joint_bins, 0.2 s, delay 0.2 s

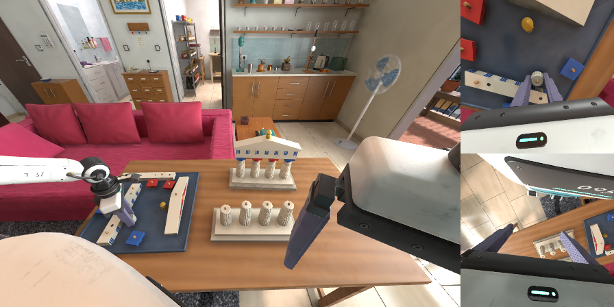R joints 115 23 -71 121 -54 101 -74, 248 -60 374, 0 0 -100, 1 100 0, 128. L joints 53 105 -90 112 -95 53 -25, 238 533 31, 0 0 -100, -55 -84 0, 34. Torso joints 390. Base. Camera 146 42 592, 69 38 -61, 48 -88 0

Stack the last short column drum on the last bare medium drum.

128 128 128 128 128 128 128 255 131 120 143 145 122 148 155 40 128 128 128 128
